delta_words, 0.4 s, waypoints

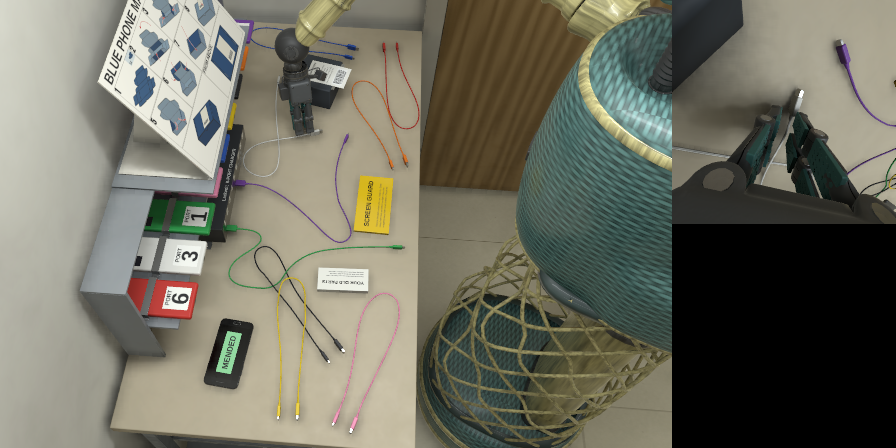R -90 1363 1156, 8 95 -30, 27 -31 -91, 18. Base. Camera 1396, 0 85 52, 100 0 0

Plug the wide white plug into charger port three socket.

R down 4 tipaway 0 B500500500
